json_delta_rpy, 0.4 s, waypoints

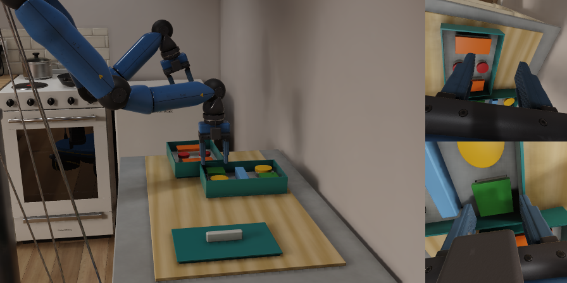R 589 -36 90, 0 -3 -100, -100 1 0, 62. L 527 284 262, 33 0 -95, 94 5 33, 55. Base. Camera 346 -1630 627, 14 95 -28, 99 -15 -1

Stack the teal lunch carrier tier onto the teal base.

{"right": {"position": {"x": -87.3, "y": 72.5, "z": 16.8}, "rotation": {"roll": -17.2, "pitch": 0.0, "yaw": 2.4}, "grip": 0.14}, "left": {"position": {"x": 82.2, "y": -36.3, "z": -79.1}, "rotation": {"roll": -16.2, "pitch": 10.7, "yaw": -4.3}, "grip": 0.14}, "base": {"forward": 0.1, "left": 0.1, "turn_left": 0.0}}
